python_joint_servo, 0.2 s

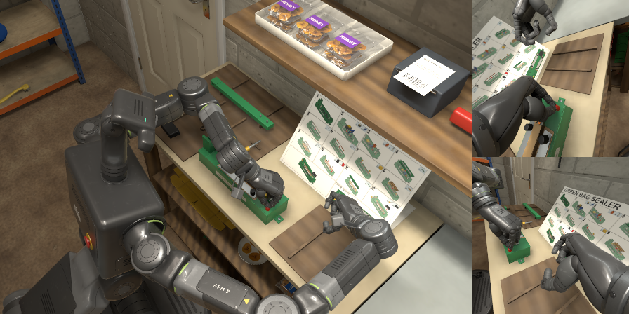R joints 118 64 -102 75 148 -75 -37, 524 -303 945, -28 44 -85, 64 75 18, 21, tips 16 22 106, 17 72 108, 6 43 74, -10 40 66, -22 39 59. L joints 105 2 -83 102 61 -80 66, 440 -162 884, 1 -1 -100, -82 58 -1, 0, tips 14 -41 124, 17 -51 125, 6 -44 65, -10 -42 58, -22 -41 52. Torso joints 154. Base. Camera -15 -746 2000, 32 55 -77, 86 -51 0
right.servo_j([2.056, 1.121, -1.774, 1.314, 2.582, -1.310, -0.639])
right.gripper.move(0.021)
right.move_thumb(0.016, 0.022, 0.106)
right.move_index(0.017, 0.072, 0.108)
right.move_middle(0.006, 0.043, 0.074)
right.move_ring(-0.010, 0.040, 0.066)
right.move_little(-0.022, 0.039, 0.059)
left.servo_j([1.838, 0.028, -1.444, 1.772, 1.057, -1.401, 1.157])
left.gripper.move(0.000)
left.move_thumb(0.014, -0.041, 0.124)
left.move_index(0.017, -0.051, 0.125)
left.move_middle(0.006, -0.044, 0.065)
left.move_ring(-0.010, -0.042, 0.058)
left.move_little(-0.022, -0.041, 0.052)
torso.move(0.154)
base.move(0.000, 0.000, 0.000)

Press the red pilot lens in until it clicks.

right.servo_j([2.058, 1.119, -1.772, 1.308, 2.583, -1.315, -0.639])
right.gripper.move(0.020)
right.move_index(0.016, 0.072, 0.107)
right.move_middle(0.006, 0.044, 0.073)
right.move_little(-0.021, 0.039, 0.060)
left.servo_j([1.811, 0.025, -1.476, 1.771, 1.026, -1.386, 1.166])
left.move_thumb(0.016, -0.052, 0.120)
left.move_index(0.019, -0.039, 0.121)
left.move_middle(0.006, -0.045, 0.063)
left.move_ring(-0.010, -0.043, 0.056)
left.move_little(-0.021, -0.041, 0.052)
torso.move(0.153)
